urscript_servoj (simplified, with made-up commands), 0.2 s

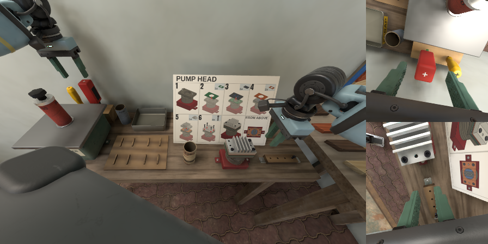R joints 114 29 -83 88 -93 95 -55, 556 -139 929, 0 1 -100, 92 40 0, 25. L joints 145 76 -101 73 -88 106 -158, 462 615 1051, 1 0 -100, -43 90 -1, 68. Torso joints 394. Base. Head 24 47. Camera 191 32 1298, 62 28 -73, 41 -91 0
right: servoj([1.9974, 0.5047, -1.4494, 1.5373, -1.6228, 1.6564, -0.9577])
right: rq_move(198)
left: servoj([2.5278, 1.3205, -1.7606, 1.2665, -1.5400, 1.8507, -2.7611])
left: rq_move(98)
set_torso([0.394])
set_base([0.000, 0.000, 0.0000])
set_head([0.4192, 0.8209])

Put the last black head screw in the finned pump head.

right: servoj([1.9721, 0.5737, -1.4563, 1.4681, -1.6488, 1.6276, -1.0964])
